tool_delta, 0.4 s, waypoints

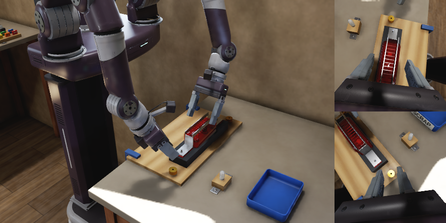R -9 614 782, 51 83 23, 39 1 -92, 33. L 95 606 943, -34 83 -43, -80 -1 60, 75. Base. Camera 723, -1 53 85, 100 3 0

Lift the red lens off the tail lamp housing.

R500500500 L494499516500500500496 B500500500
